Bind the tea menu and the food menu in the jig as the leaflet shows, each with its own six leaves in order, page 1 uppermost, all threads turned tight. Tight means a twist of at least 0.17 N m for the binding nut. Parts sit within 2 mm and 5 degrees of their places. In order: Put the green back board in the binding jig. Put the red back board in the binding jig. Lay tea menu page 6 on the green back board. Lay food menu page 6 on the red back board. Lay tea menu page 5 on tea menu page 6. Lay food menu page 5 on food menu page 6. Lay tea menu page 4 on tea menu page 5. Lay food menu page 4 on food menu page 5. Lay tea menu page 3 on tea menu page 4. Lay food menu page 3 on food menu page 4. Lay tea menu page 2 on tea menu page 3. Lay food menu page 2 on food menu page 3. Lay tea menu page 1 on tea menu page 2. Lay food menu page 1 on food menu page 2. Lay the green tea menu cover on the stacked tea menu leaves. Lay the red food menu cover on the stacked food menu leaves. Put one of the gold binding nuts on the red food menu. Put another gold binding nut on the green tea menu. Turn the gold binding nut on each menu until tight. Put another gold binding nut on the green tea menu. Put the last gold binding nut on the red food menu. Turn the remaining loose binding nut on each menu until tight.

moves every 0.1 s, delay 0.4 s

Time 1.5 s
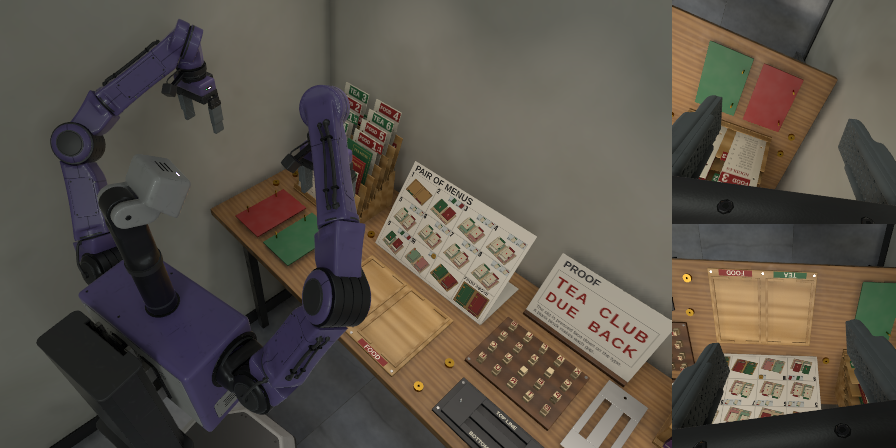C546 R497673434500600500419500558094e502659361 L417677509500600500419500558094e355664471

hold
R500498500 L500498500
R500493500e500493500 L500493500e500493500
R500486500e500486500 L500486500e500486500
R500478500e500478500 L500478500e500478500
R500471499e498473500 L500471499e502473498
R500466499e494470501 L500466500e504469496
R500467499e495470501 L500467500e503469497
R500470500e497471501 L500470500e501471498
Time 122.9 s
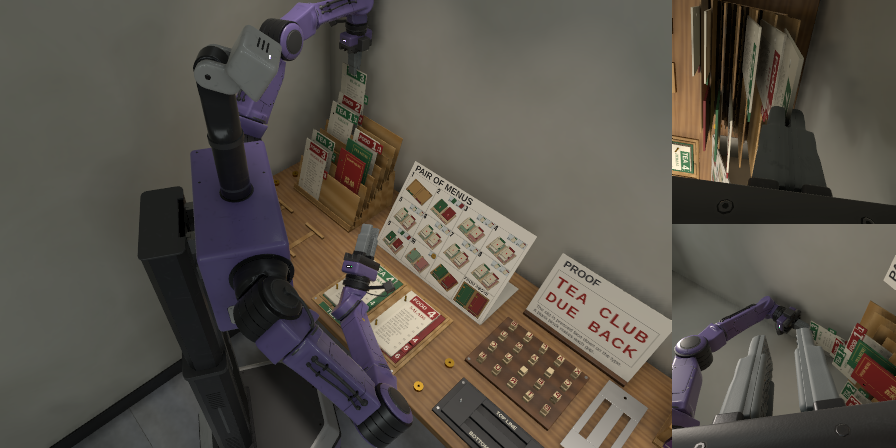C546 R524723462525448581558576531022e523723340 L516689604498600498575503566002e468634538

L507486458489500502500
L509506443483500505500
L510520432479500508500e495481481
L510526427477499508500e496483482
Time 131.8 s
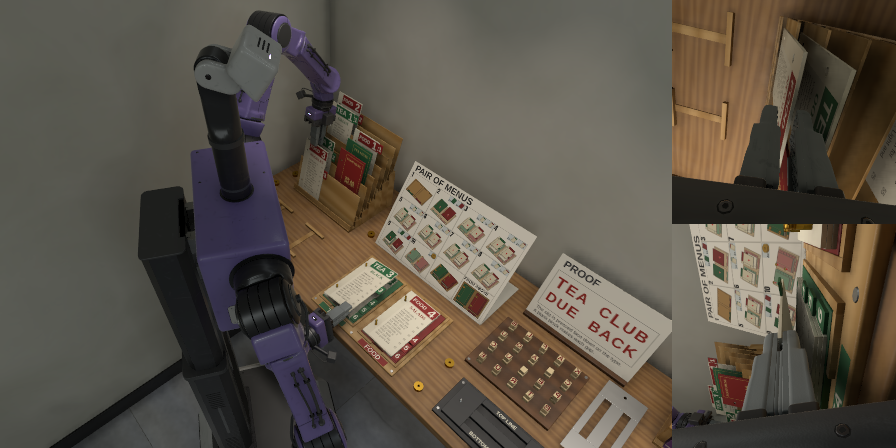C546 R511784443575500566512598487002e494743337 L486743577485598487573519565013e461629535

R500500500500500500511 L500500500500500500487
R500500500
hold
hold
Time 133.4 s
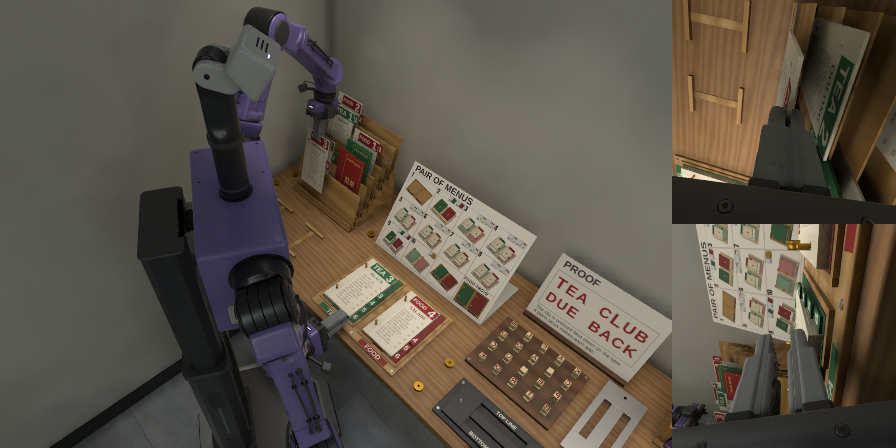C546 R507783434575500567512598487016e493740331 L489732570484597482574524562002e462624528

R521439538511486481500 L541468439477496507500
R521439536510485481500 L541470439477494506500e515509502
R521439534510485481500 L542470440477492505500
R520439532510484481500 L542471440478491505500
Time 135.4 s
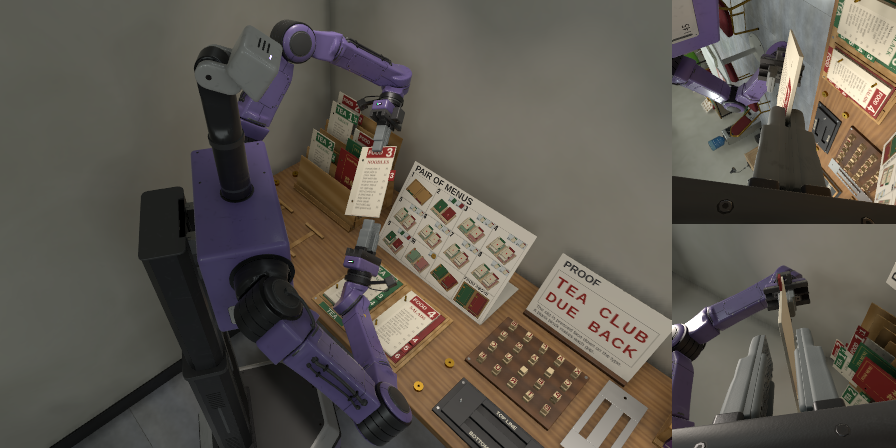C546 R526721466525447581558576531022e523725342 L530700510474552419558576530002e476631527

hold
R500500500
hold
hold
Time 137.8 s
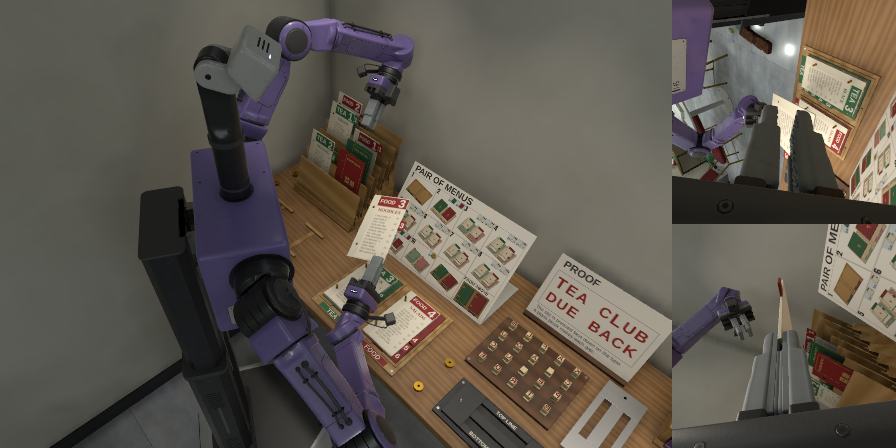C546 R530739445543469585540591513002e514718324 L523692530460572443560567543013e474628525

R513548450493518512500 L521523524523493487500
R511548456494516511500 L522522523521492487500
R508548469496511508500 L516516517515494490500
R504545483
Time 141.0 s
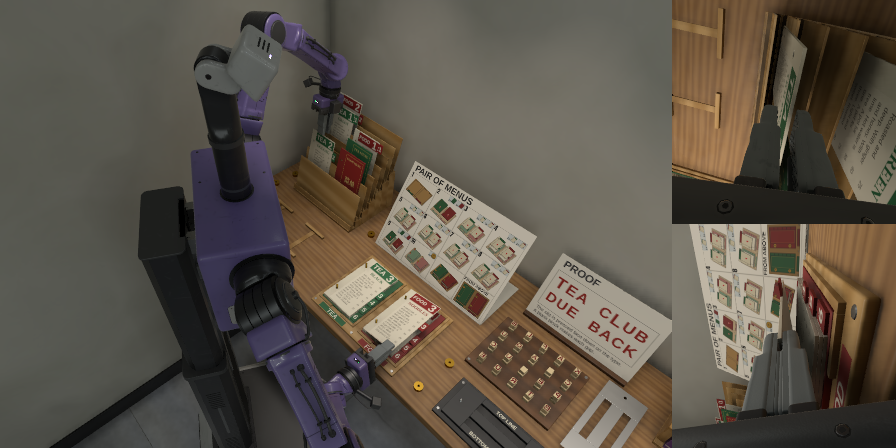C546 R538784413575500566512598487002e503723319 L492734582486598487574519565013e458629537

L498518499
L498512499
hold
hold
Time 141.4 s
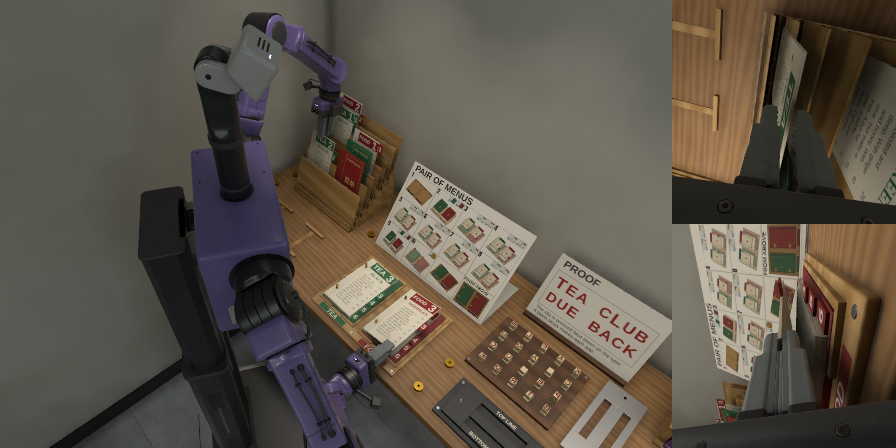C546 R538784413575500566512598487002e503723319 L491738582486598487574519565013e458630538

R500500499500500500511 L500500499500500500487
hold
hold
L501500501
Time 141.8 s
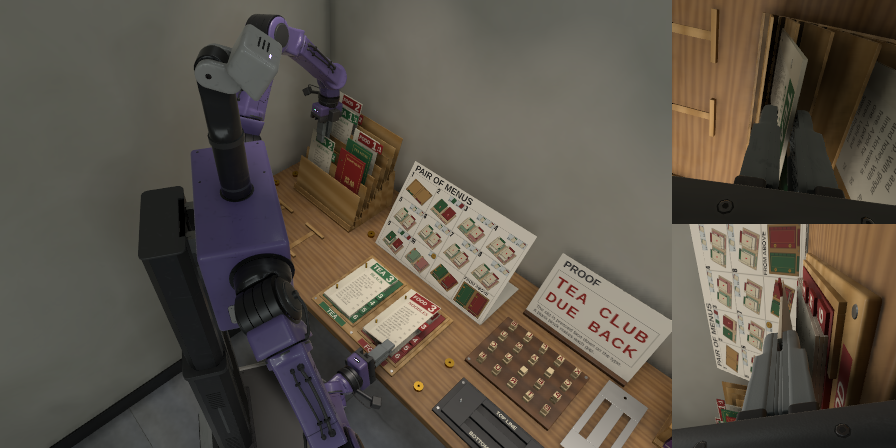C546 R538784413575500566512598487002e503723319 L491742581486598487574519565013e459632539

hold
hold
R498499493 L503488502
R495498481 L505466504
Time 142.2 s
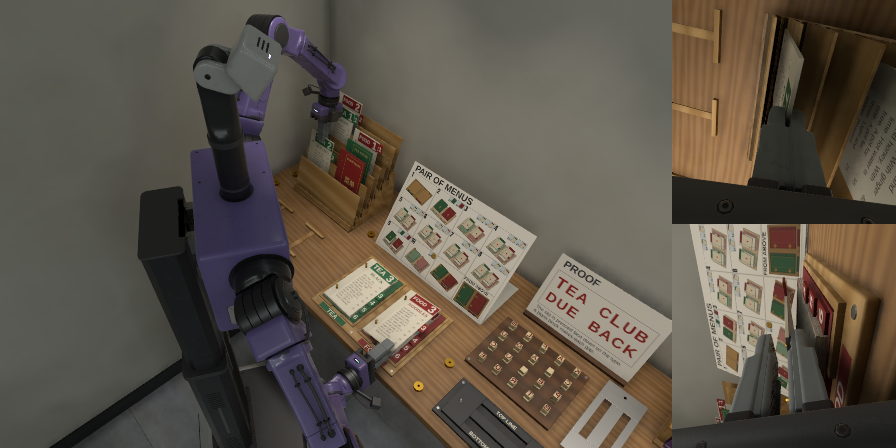C546 R538784412575500566512598487013e503723319 L490742581485598487573520565002e459632539

R490497472 L507445506e495480477
R486498470 L507432507e503476468
R486487480501500499500 L507429505e513477461
R490468494502499498500 L508430503501500498500e515479461
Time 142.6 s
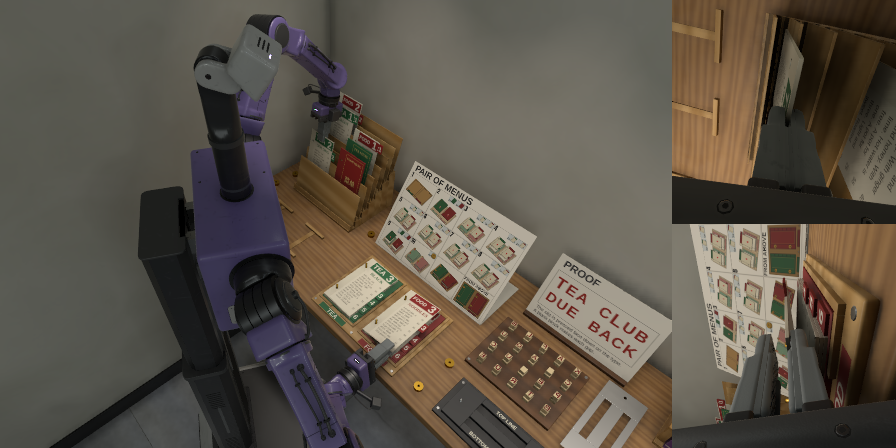C546 R538784412575500566512598487013e503723319 L491740581484598486573521565002e459632539

R494451515504497495509 L511442489498501502500e518485464
R495445535506494491500 L513461467493502508500e520490470
R493445549508492488500 L516479446487503513500e522496475
R492447557509490486500 L519489432484503516500
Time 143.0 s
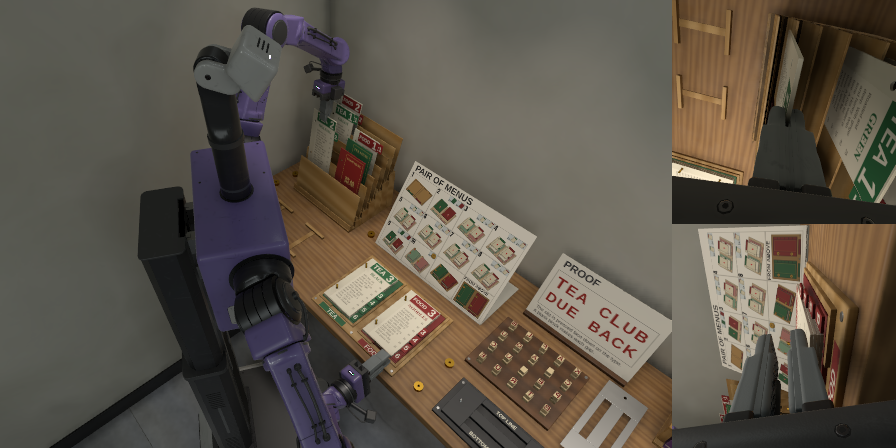C546 R534782403575500566512598487013e500718315 L493720583486598488574519565002e460626531

R492448558509489485500 L522493428481501515500
R491448559509488485500 L524493428480500513500
R490449559509488484500 L526494429479497511500
R489449560508487484500 L529494430478496509500e516507497
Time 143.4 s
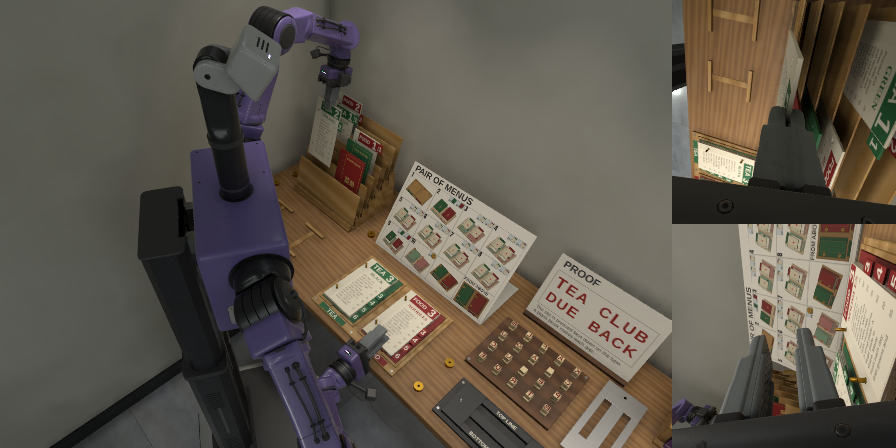C546 R532765414570489570522597494022e501714313 L497707573478596481573529562002e465621520

R489449559508486483500 L533494431477494507500
R490450559508486483500 L537494433476493504500
R489450558508485483500 L539493436476491502500
R489451559507485483500 L540493439476491500500e508511515
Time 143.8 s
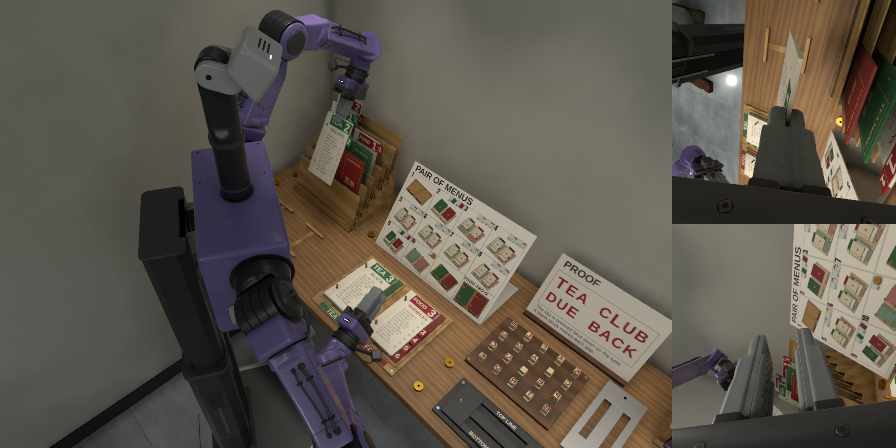C546 R530748433558470576538592507022e507719320 L505705550465586462567551554002e471622516

R490459549506487486500 L540492443476490499500e508512515
R493474531 L541491445476490498500e509514515
R497488514 L534492455479491498500e507512514
R499497503 L522494470
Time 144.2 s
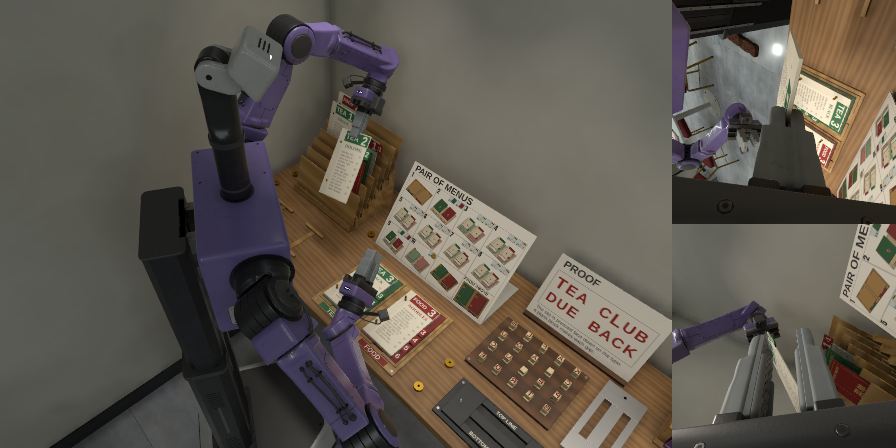C546 R526732452538454580552582522022e516723330 L517703528465572440560567544002e475625517

hold
hold
hold
hold
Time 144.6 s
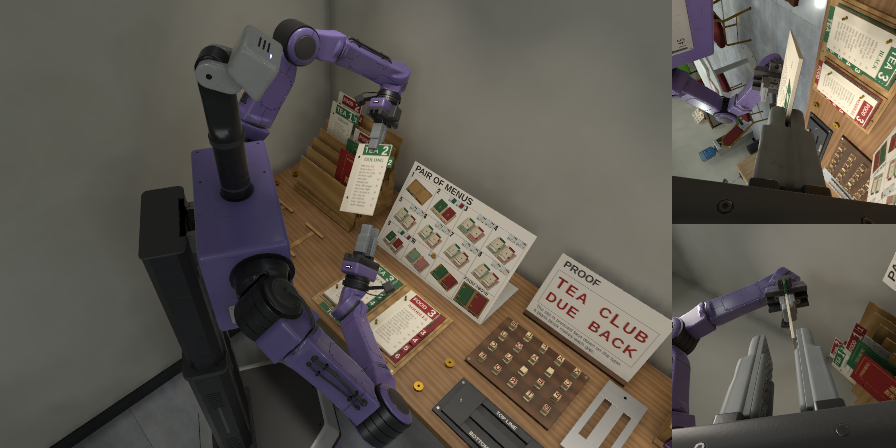C546 R524724463526448581558576531022e523724340 L529701512473555421558575532002e478629521

R503495508
R506490516
R508485523
R507485524
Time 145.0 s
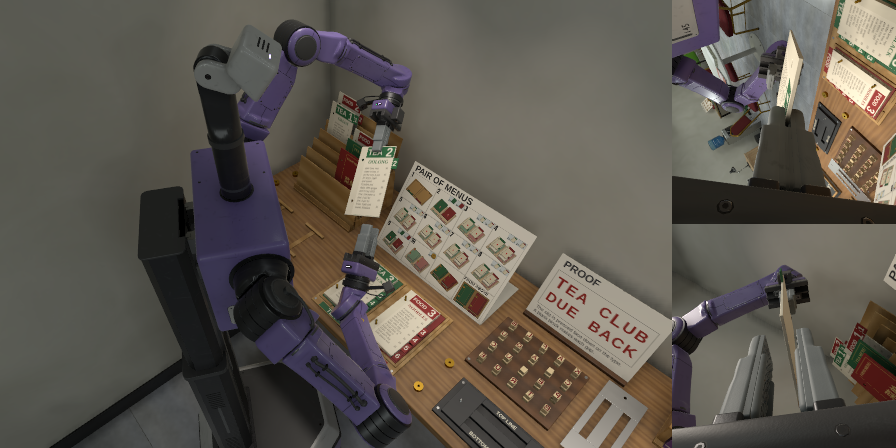C546 R524724462526448581558576531022e523724340 L530700510474552419558576531002e479630522

R505489517
R503494509
hold
R500499500500500500478
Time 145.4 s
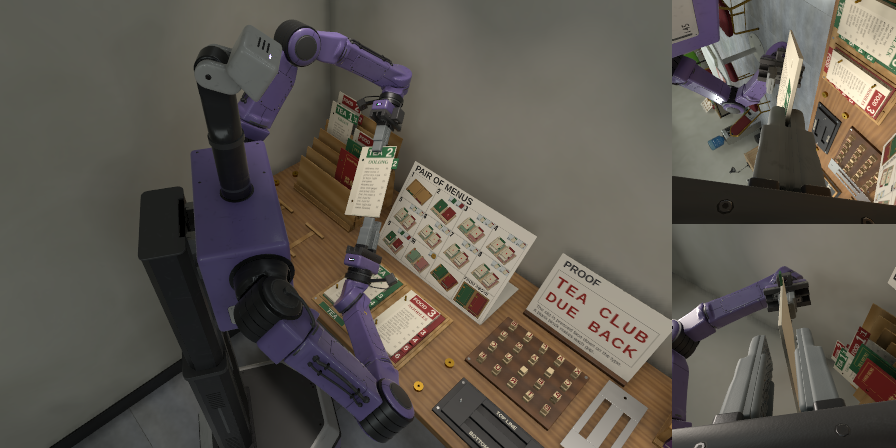C546 R526720467526447581558576531022e524724343 L530700510474552419558576531002e479630523

hold
hold
hold
hold
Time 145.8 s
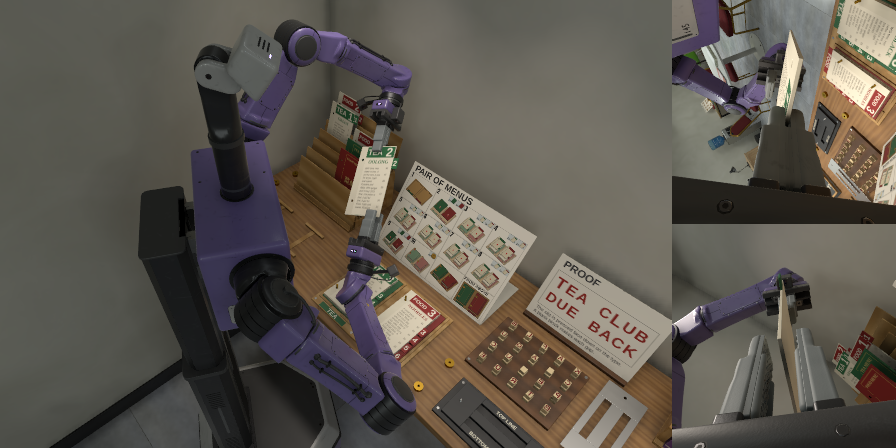C546 R527718471526448581558576531022e525724346 L530700510474552419558576531002e479630523

hold
hold
hold
L500499500500500500511
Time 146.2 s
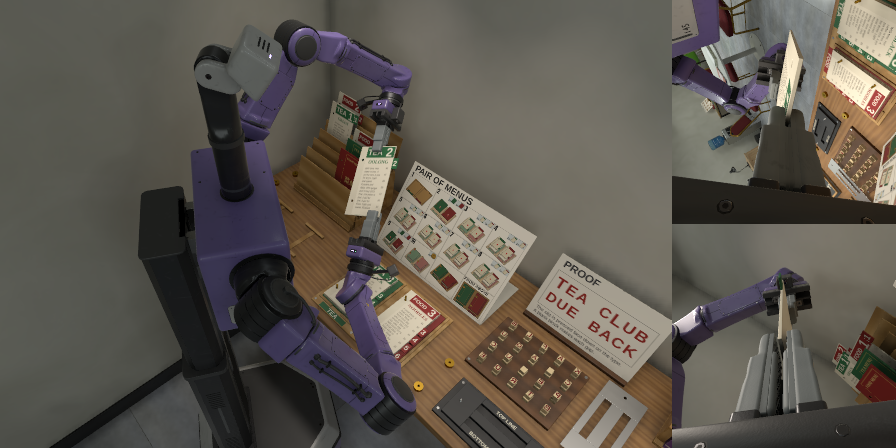C546 R527718471526448581558576531002e526724346 L530700510474552419558576531002e479630523

hold
hold
hold
hold
hold
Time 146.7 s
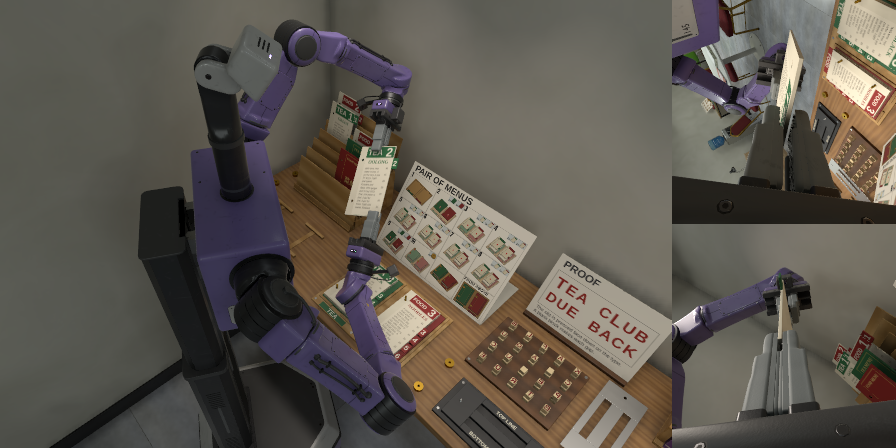C546 R527718471526448581558576531002e526724346 L530700510474552419558576531013e479630523

R499502498500500501500 L499499502
R495514486499502504500 L497491513502502501500
R491528474497505507500 L492481525504504504500
R487541467494508512500 L482474530508507508500
R486547466492511515500 L470472528512509511500
R485551468491512517500 L464473526515511512500e485488494
R485552470491513518500 L462475526516512512500e486487490
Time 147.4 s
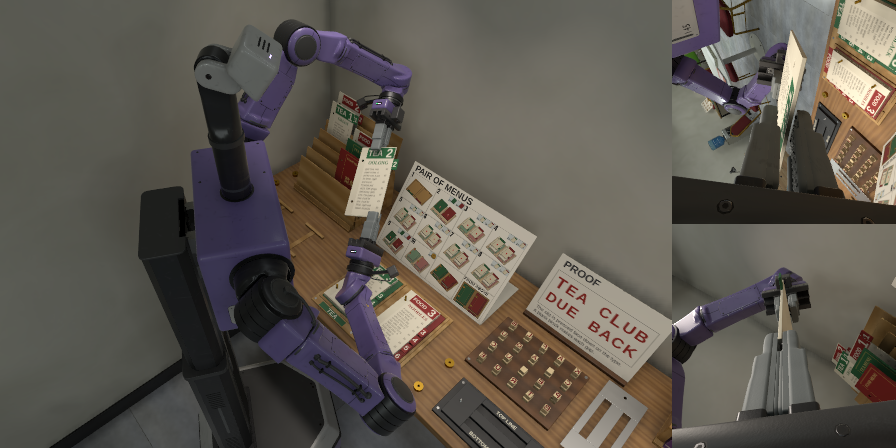C546 R527719470527448581557577530002e525724345 L530700511474552419557576531013e478630523

R484553472490514518500 L465478528517513510500
R484555474490514518500 L470483530518512507500
R483556475489514517500 L479491531520511503500
R482557476489515517500 L489501531521509498500
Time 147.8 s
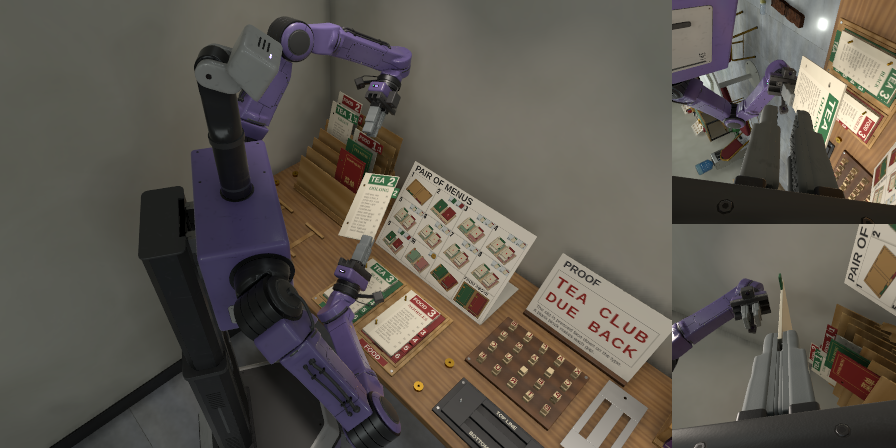C546 R523734459542460581547586518002e517728337 L523691520462558428553578534013e474628525

R481558477490515516500 L503512528521505493500
R482558480491514515500 L515520525519502488500
R488556486493510510500 L524526524518500485500
R493550493 L529529523518498483500
